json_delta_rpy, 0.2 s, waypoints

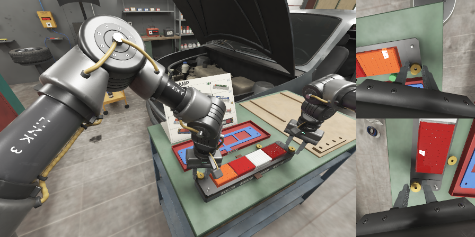R 645 -429 67, 0 0 -100, 65 76 0, 34. L 465 -33 66, 0 0 -100, -16 99 0, 34. Base. Camera 137 10 556, 80 10 -59, 12 -99 0

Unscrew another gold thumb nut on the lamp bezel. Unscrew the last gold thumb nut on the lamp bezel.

{"right": {"position": {"x": 0.1, "y": 0.2, "z": 0.0}, "grip": 0.00}, "left": {"position": {"x": -0.1, "y": -0.1, "z": 0.1}, "grip": 0.00}, "base": {"forward": -0.1, "left": 0.0, "turn_left": 0.0}}
